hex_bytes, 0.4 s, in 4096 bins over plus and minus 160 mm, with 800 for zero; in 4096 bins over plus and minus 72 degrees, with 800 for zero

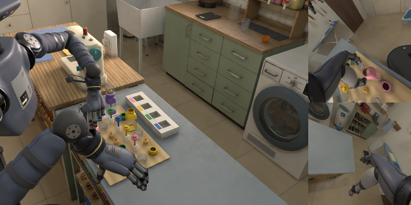R -65 609 514, 0 100 0, 100 0 6, 96, tips 15 -12 123, 21 106 124, 4 106 125, -13 107 122, -28 104 102. L -242 829 1034, 0 100 0, -19 0 98, 50, tips 15 -14 124, 23 -79 125, 6 -79 125, -10 -40 67, -22 -39 60. Base. Camera 987, 2 57 82, 100 -4 0

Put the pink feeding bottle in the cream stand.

8008008008008008000008008008008008008008008008008008008008008008008348248698008008007A9800800800800800800800800800800800800800800800800800800
